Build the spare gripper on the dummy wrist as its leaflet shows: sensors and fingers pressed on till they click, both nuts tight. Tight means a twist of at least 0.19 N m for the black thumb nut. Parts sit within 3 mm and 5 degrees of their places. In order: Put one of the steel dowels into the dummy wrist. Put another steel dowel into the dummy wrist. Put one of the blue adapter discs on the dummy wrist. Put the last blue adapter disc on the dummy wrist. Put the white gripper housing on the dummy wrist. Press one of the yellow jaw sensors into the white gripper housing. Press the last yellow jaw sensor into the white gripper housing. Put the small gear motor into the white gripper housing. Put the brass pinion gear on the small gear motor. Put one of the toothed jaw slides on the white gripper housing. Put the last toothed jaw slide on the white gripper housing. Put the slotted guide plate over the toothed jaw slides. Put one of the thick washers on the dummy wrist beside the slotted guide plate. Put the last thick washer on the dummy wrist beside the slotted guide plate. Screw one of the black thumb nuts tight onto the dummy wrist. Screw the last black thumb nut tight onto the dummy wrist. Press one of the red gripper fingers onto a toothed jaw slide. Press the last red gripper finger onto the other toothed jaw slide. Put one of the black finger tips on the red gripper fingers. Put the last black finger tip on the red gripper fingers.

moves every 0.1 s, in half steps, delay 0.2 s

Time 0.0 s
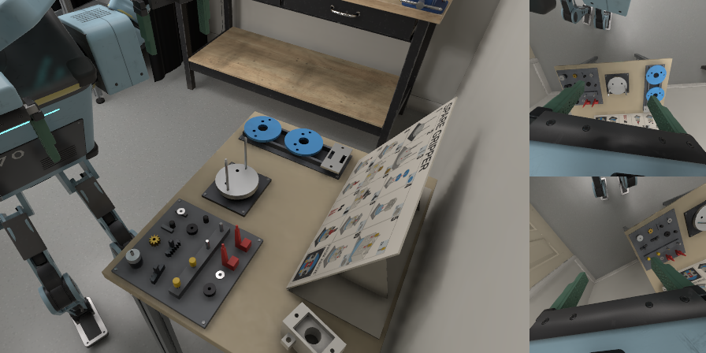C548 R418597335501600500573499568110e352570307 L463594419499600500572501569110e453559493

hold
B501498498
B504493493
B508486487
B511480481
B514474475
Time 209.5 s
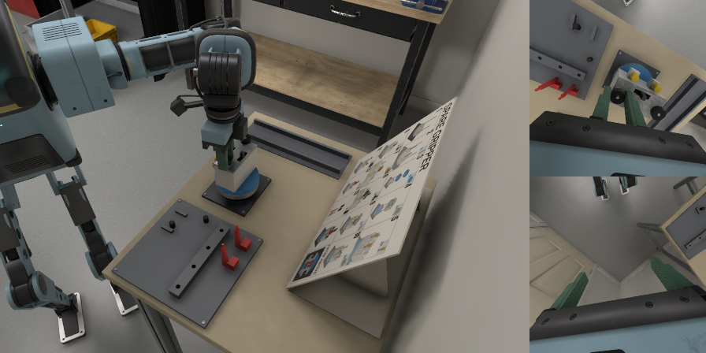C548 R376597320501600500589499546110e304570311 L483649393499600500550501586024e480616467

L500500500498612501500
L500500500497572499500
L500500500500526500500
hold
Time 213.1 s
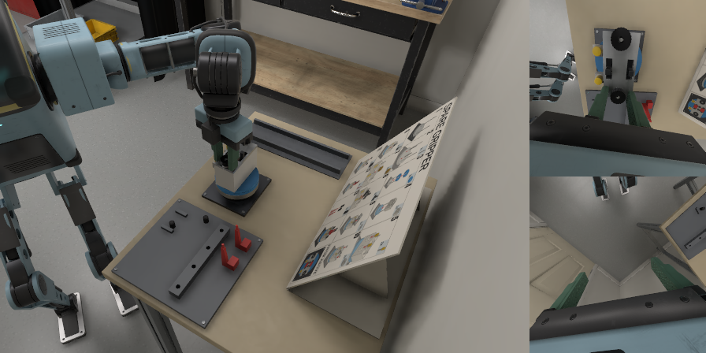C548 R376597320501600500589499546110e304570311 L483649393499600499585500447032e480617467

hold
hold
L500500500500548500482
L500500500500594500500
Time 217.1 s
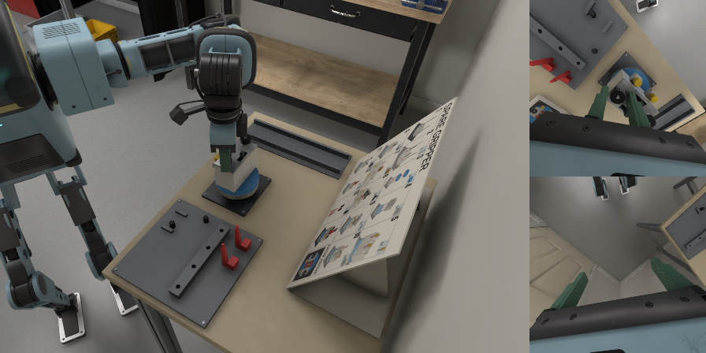C548 R376597320501600500589499546110e304570311 L483649393498600500499500600034e480615467

hold
hold
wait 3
L500486500
L500468500499500498500e498476501
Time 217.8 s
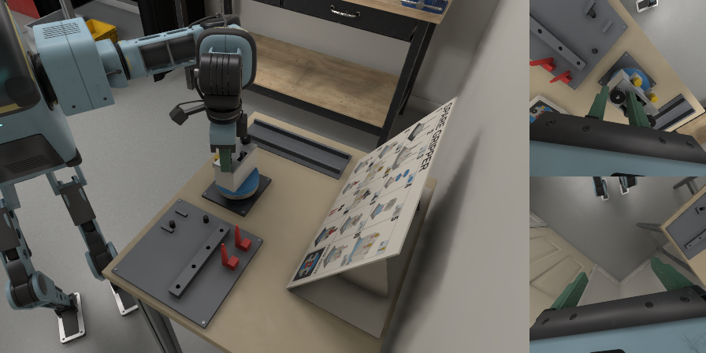C548 R376597320501600500589499546110e304570311 L483649393498600500499500600032e480615467

L503442497499502498500e493442498
L506430487500506500500
L517440456500520500500
L526468426500534500500
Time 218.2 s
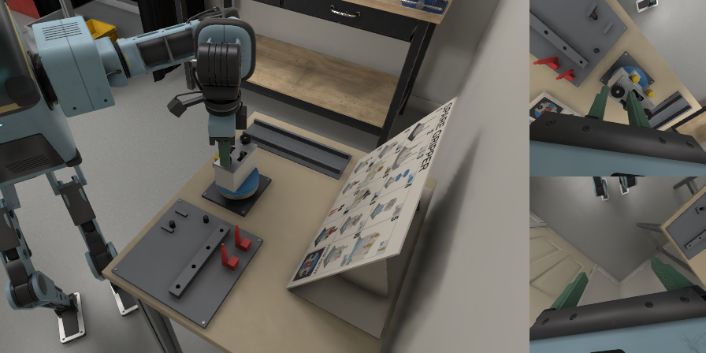C548 R376597320501600500589499546110e304570311 L484640392499600500500500600032e478602466

L531512408500538500500
L535548407500540500500
L534568411497540499500
L532572416497536499500
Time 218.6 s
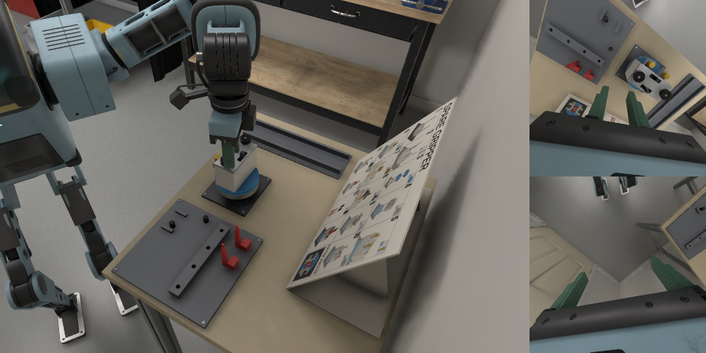C548 R376597320501600500589499546110e304570311 L489637376499600501523500597032e477584450

L526566432497530499500
L520558451499522498500
L511544475
L504530494498504501500
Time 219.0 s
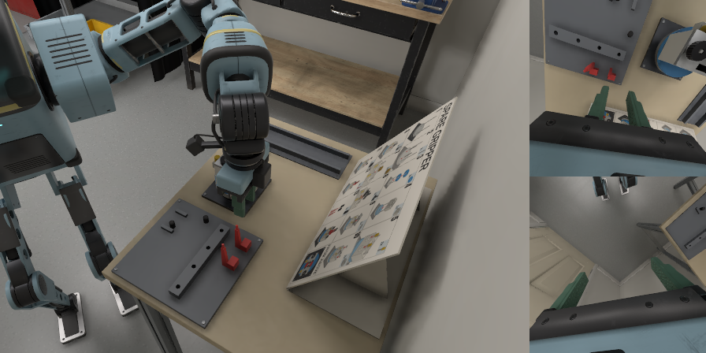C548 R376597320501600500589499546110e304570311 L496651360500600500547500588032e478584433

L503514501
hold
hold
hold
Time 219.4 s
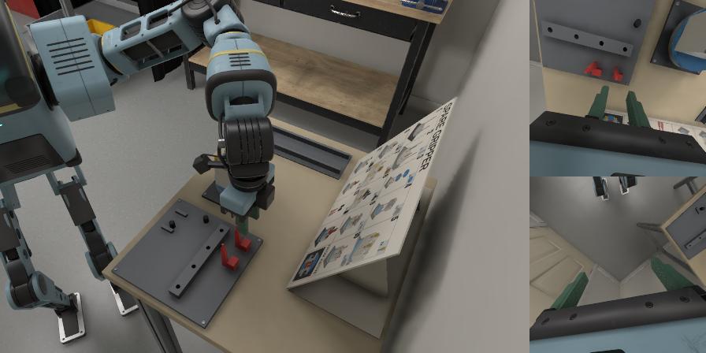C548 R376597320501600500589499546110e304570311 L496656358499600500550501587032e479585432

L500504500500500500497
L499508498
L499516498
L500522500499502498500
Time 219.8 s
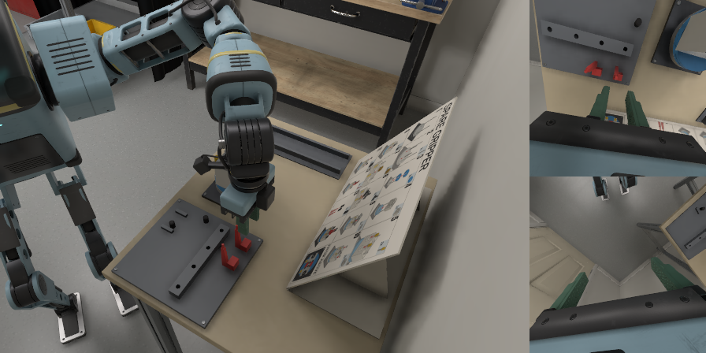C548 R376597320501600500589499546110e304570311 L496657358499600500550501587029e479586432

L500534500
L500544500500500500500
L500554500e510524492
L500556500
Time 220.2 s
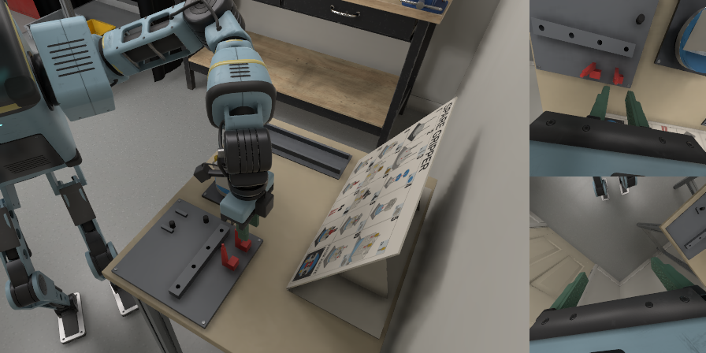C548 R376597320501600500589499546110e304570311 L496664358500600500550500586029e480588431

L500550500
L500538500
L500526500
L500518500
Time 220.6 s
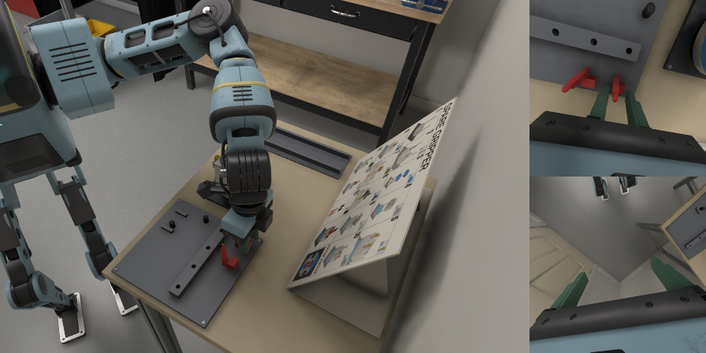C548 R376597320501600500589499546110e304570311 L496675358500600500550500587029e481592429

hold
L500502500
hold
hold
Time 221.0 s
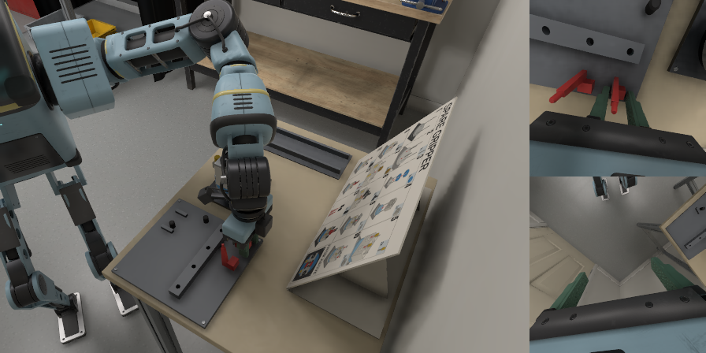C548 R376597320501600500589499546110e304570311 L496677358500600500550500587029e482593428

L500500500500500500481
hold
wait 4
L500490500
L501480502
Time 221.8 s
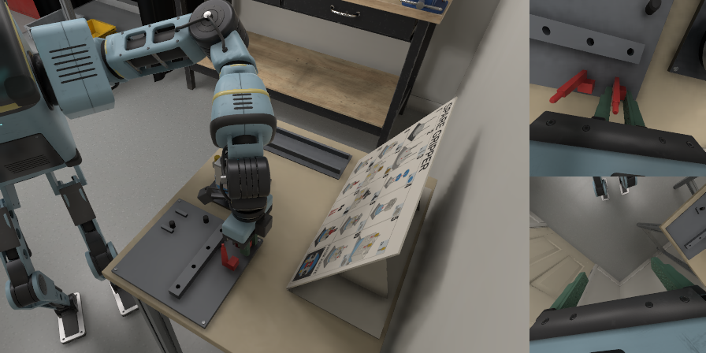C548 R376597320501600500589499546110e304570311 L496677358500600500550500587020e482593428

L501472502
L501468502
L501452502500494500500
L498434507500486500500
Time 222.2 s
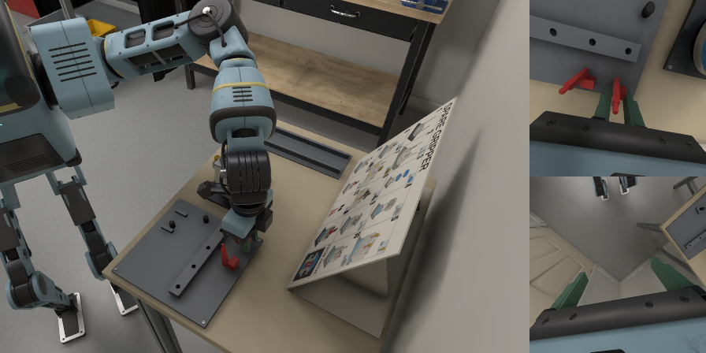C548 R376597320501600500589499546110e304570311 L496672358500600499550501587020e481591430

L495416518500464500500
L492408532503440501500
L488422542503424501500
L487442544500416500500
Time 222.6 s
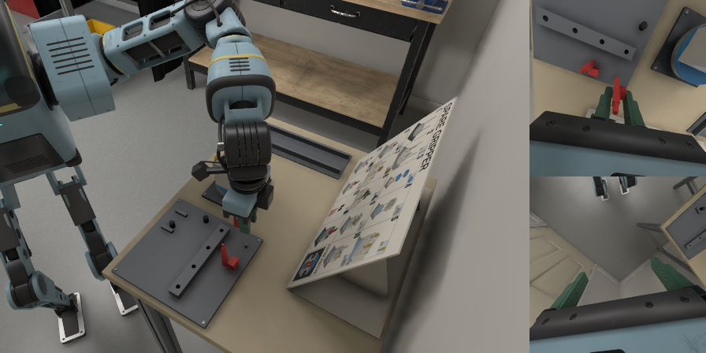C548 R376597320501600500589499546110e304570311 L496655362500600500526500597020e479585436

L489460544500412500500
L490470545501412502500
L488480546501412502500
L487484544500414500500
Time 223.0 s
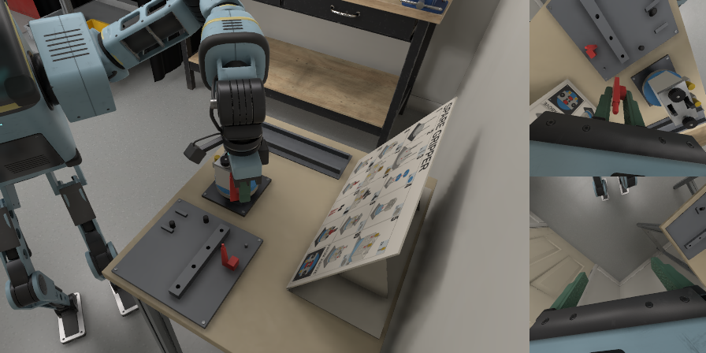C548 R376597320501600500589499546110e304570311 L493645372500600500463500593020e476581447

L487488544502414499500
L487492544501412502500
L487494544501412502500
L490494545500412500500
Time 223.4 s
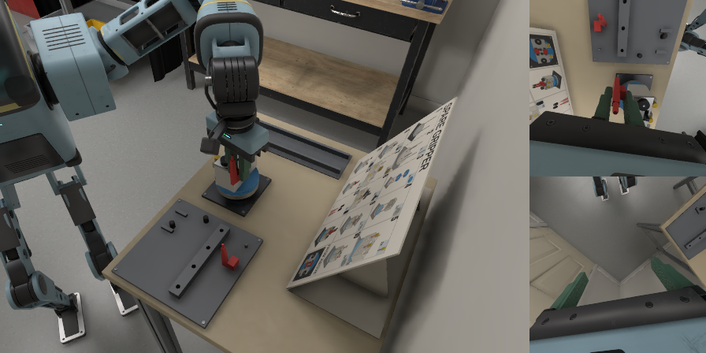C548 R376597320501600500589499546110e304570311 L490642381499600499414500552020e473581457

L488494546502412499500e473484540
L487494544500414500500e468476536
L487494544500414500500
L489494544501412502500
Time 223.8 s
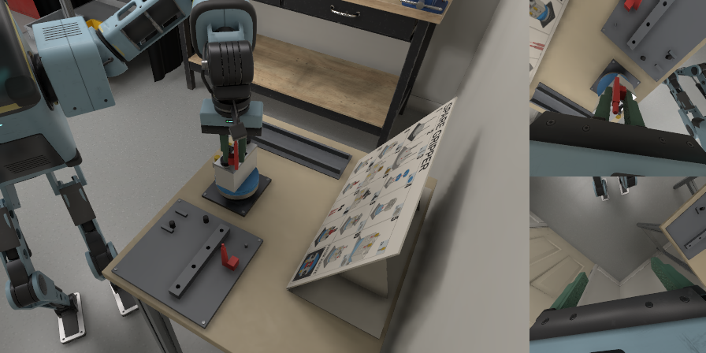C548 R376597320501600500589499546110e304570311 L488641391500600499401499489020e468578465

L490496545501412502500
L489500544500416500500
L489504537502428499500
L490508528502442499500e467470509
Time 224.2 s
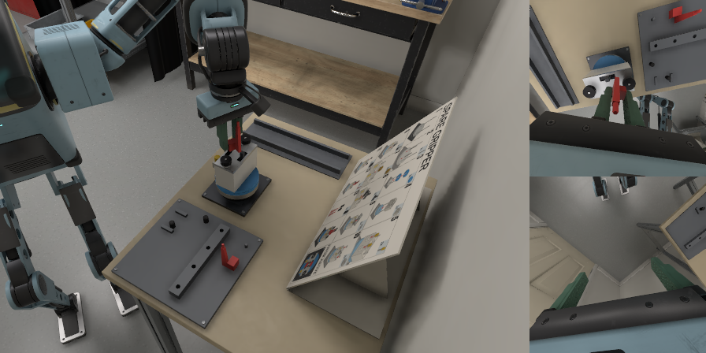C548 R376597320501600500589499546110e304570311 L485640401499600499427499432020e459572472

L495516516500464500500e480482502
L498520507500486500500
hold
L500504500
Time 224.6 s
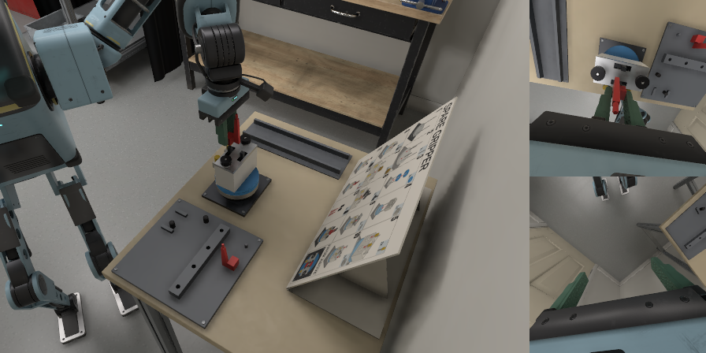C548 R376597320501600500589499546110e304570311 L484643405500600499450499414020e455568473

hold
L500500500
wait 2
L500504500
L500506500501500502500
L500512500
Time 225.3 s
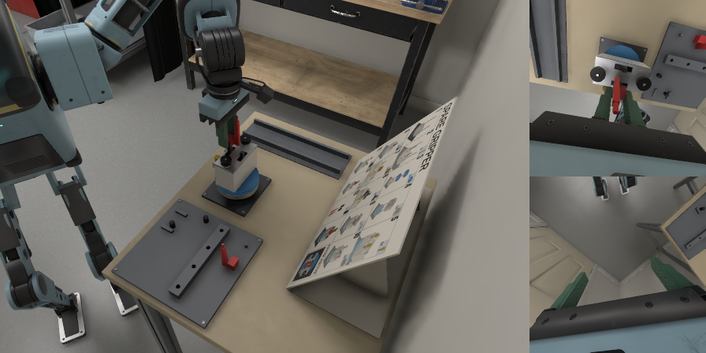C548 R376597320501600500589499546110e305570311 L484644405500600499450499414020e455568473

L499514498
L500510500
hold
L500500500
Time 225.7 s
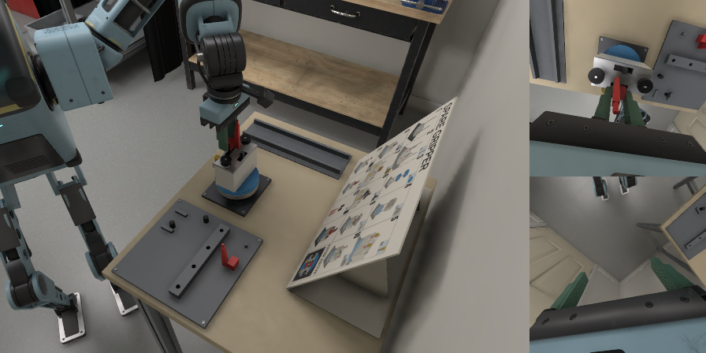C548 R376597320501600500589499546110e305570311 L484646405499600500450499414020e456569473

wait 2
L500504500
L500510500
L500510500
L500508500
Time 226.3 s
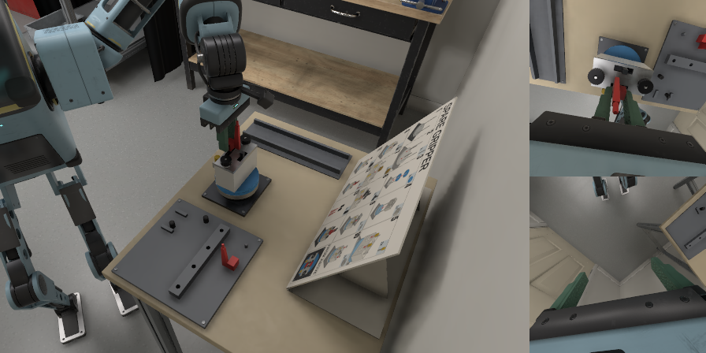C548 R376597320501600500589499546110e304570311 L484647405499600500450499414020e457569473

L500510500
L499512498
L500516500
L500520500
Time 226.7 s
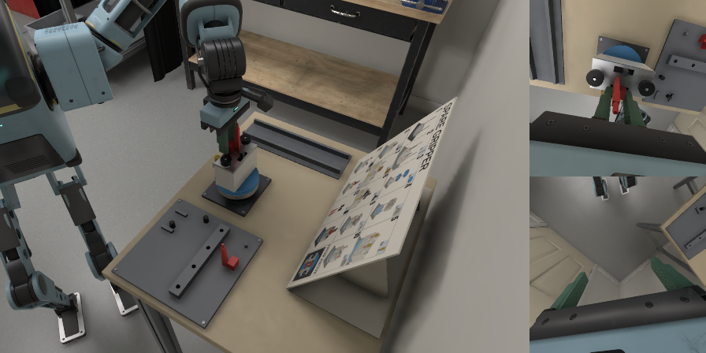C548 R376597320501600500589499546110e305570311 L484648405499600500450499414020e457569472

L500520500
hold
L499512498
L499506498
L499500498
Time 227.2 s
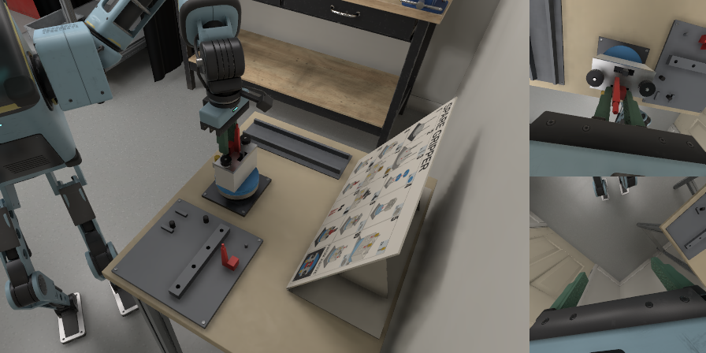C548 R376597320501600500589499546110e304570311 L484649405500600499450499414020e457569472

L499494498
hold
hold
hold
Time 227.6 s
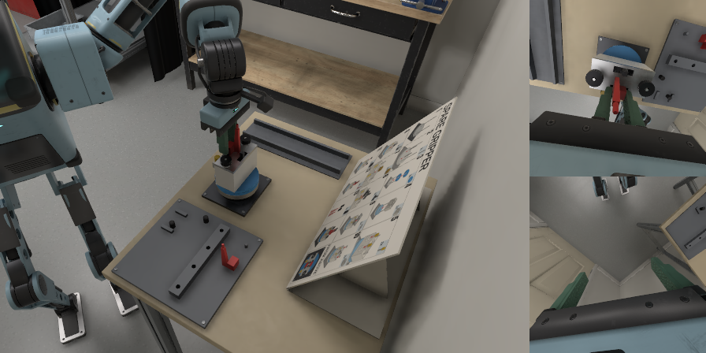C548 R376597320501600500589499546110e304570311 L484648405499600500450499414020e457569472

L500494500499500498510
L500494500499500498508
hold
hold
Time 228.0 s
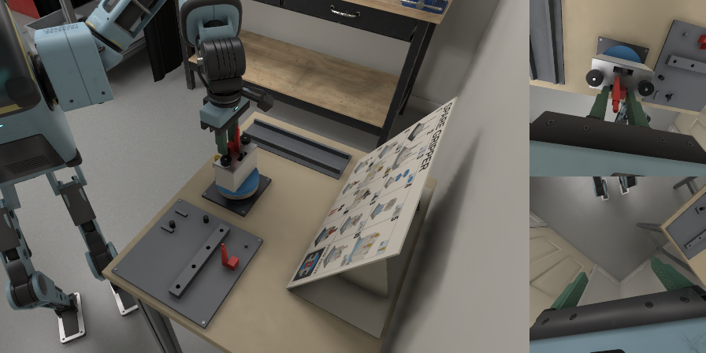C548 R376597320501600500589499546110e304570311 L484648405499600500450499414028e457569473

hold
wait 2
L500484500
L500464500
L500438500
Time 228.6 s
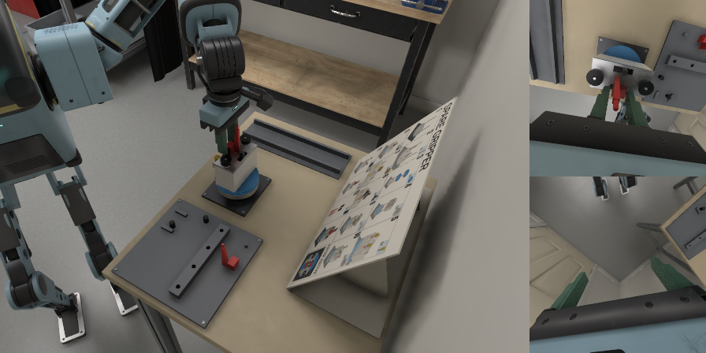C548 R376597320501600500589499546110e305570311 L484647405499600500450499414028e456569473

L499422498
L501420479e501492491
L506434454e524502471
L511480423
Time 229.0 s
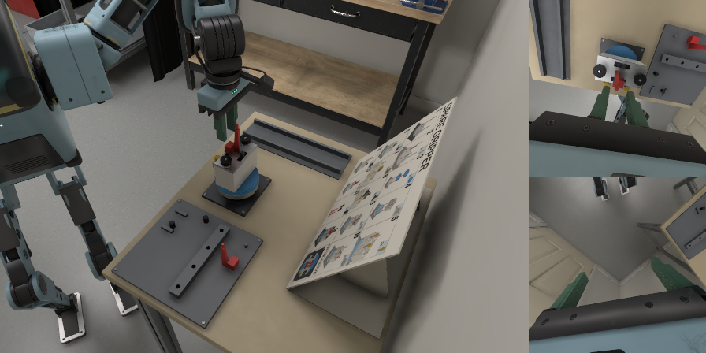C548 R376597320501600500589499546110e305570311 L484633404500600499450499414028e454566473

L510526402501498502500
L511550391
L511554391
L511556393e535510394
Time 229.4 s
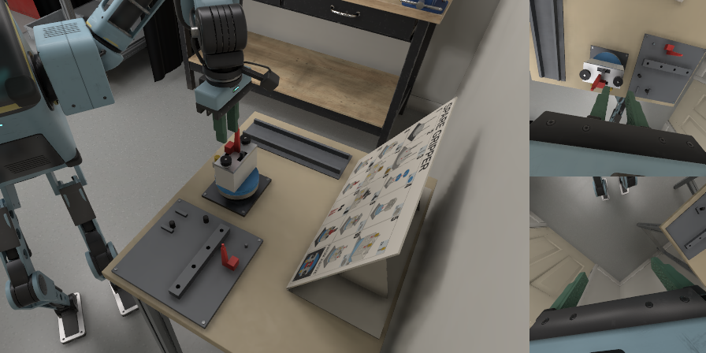C548 R376597320501600500589499546110e305570311 L486631387499600500450500413028e462565456

L511556393497498499500e537526400
L513558393e538540403
L513556397e535548407
L510556415e527548422
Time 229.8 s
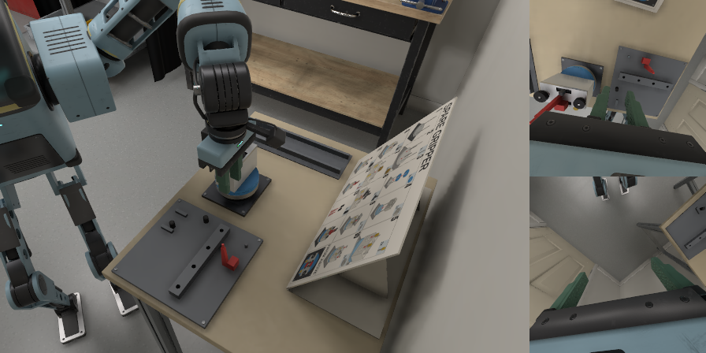C548 R376597320501600500589499546110e304570311 L488642364500600501450500413028e469569433

L507552437e516536438
L504542467
L503530489
hold
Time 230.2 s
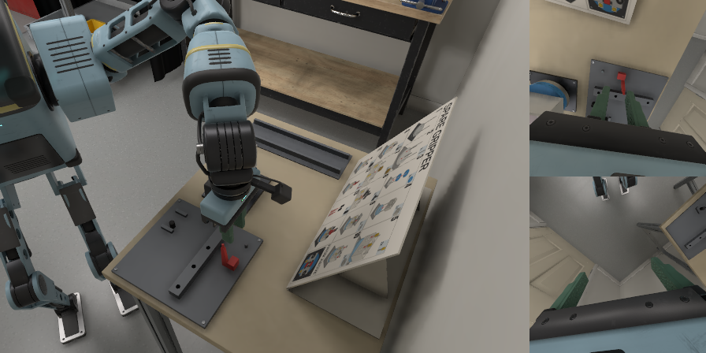C548 R376597320501600500589499546110e304570311 L490653348500600500450500413028e473576419

L500506500
hold
hold
hold
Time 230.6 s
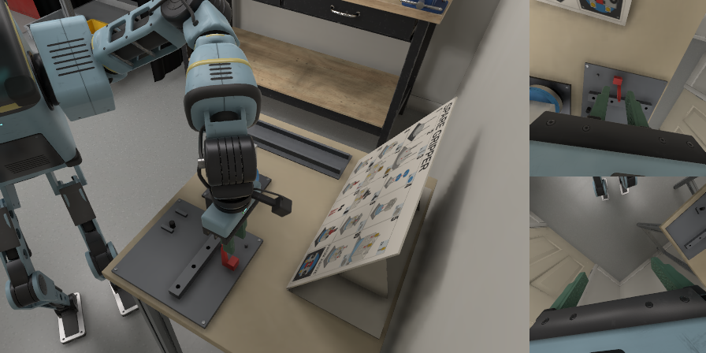C548 R376597320501600500589499546110e304570311 L490656347500600500450500413028e473577419

L500512500500498500500
L500524500e511518501
L500538500500498500500e517530501
L500546500e514528498
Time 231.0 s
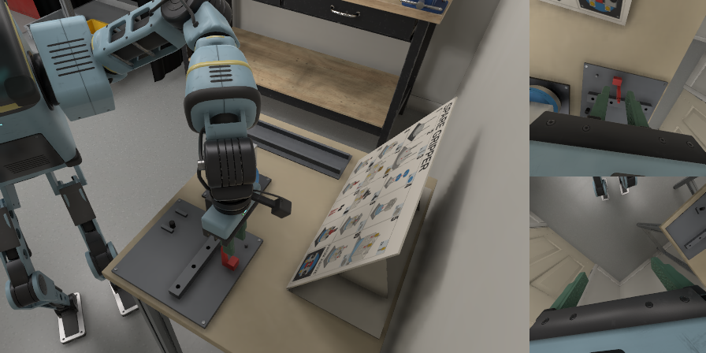C548 R376597320501600500589499546110e304570311 L490659347500600500451500413028e474579419

L500554500
L500556500
L500552500
L500544500
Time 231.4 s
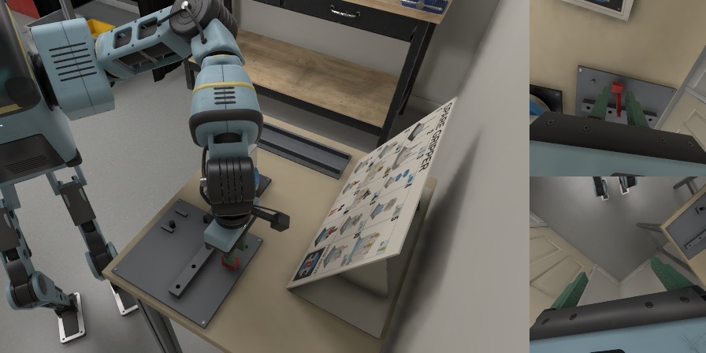C548 R376597320501600500589499546110e304570311 L490670347500600500452500412028e476584417

L500530500
L500518500
L498508501
hold
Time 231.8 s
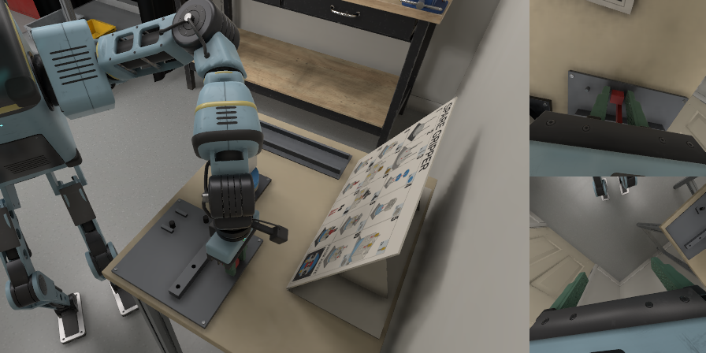C548 R376597320501600500589499546110e304570311 L490677347500600500451500413028e477587415

L500500500
hold
hold
L500500500500500500482
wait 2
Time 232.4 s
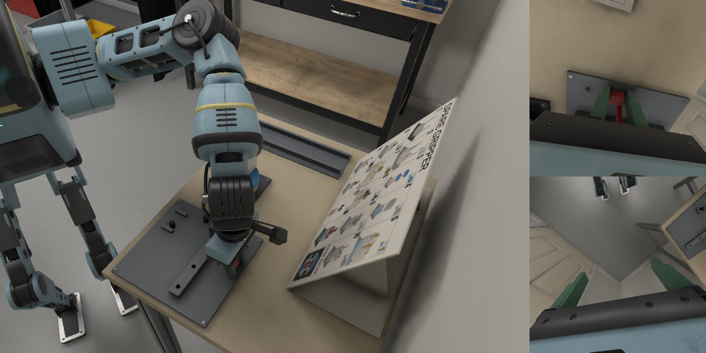C548 R376597320501600500589499546110e305570311 L490677347500600500451500413027e477587415

hold
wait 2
L500490500
L500480500501500502500
L500472500
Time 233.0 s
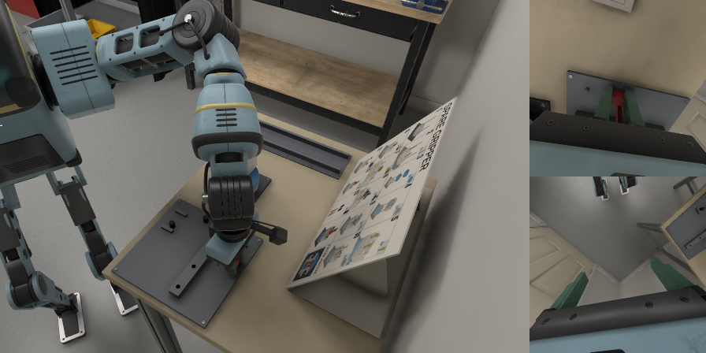C548 R376597320501600500589499546110e304570311 L490676347500600500451500413020e477586415

L500466500
L500452506
L500440519
L502428546
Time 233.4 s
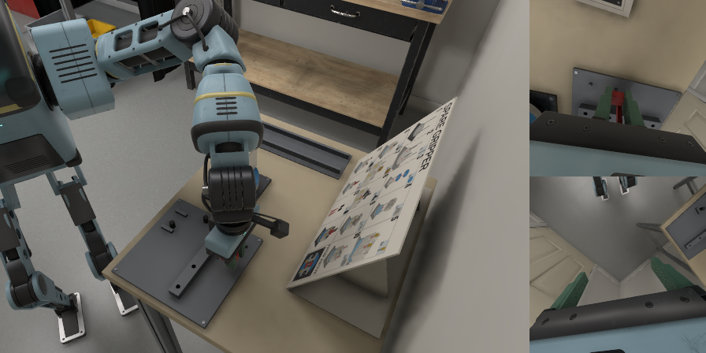C548 R376597320501600500589499546110e304570311 L490669348499600500451499413020e476583418

L505424572
L506432590e503494606
L508442601
L509450604502502499500
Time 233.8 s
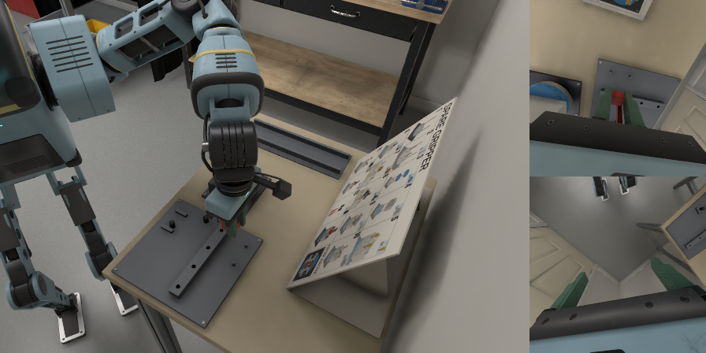C548 R376597320501600500589499546110e304570311 L491653361499600499451499413020e476579435

L507452605
L506458597e498550597
L506464589e501564582
L506476578
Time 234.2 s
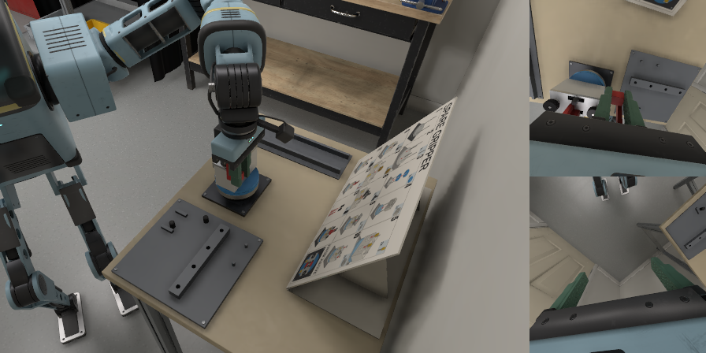C548 R376597320501600500589499546110e304570311 L492643383500600499451499413020e476587459

L504496564e498556551
L502512552e490530541
L502518531e487500525
L502520512e491490511
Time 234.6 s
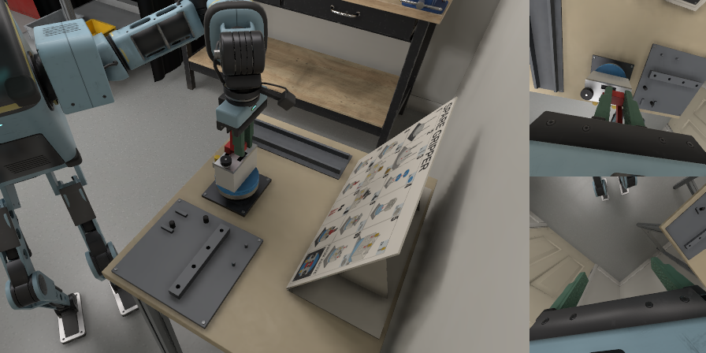C548 R376597320501600500589499546110e304570311 L493641397499600499450499413020e475599471

L499514503e496492501
hold
L500500500
hold
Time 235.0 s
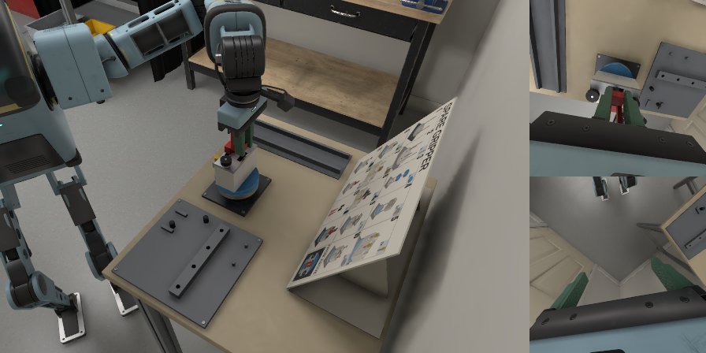C548 R376597320501600500589499546110e304570311 L493643398499600500450500413020e474597472

hold
L500504500
L500506500499502498500
L499512498
L499514498
L500512500
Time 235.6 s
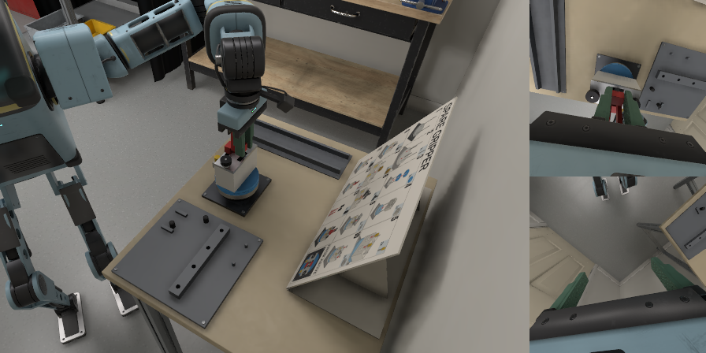C548 R376597320501600500589499546110e304570311 L493644398500600500450500414020e474597473

hold
hold
hold
L500504500
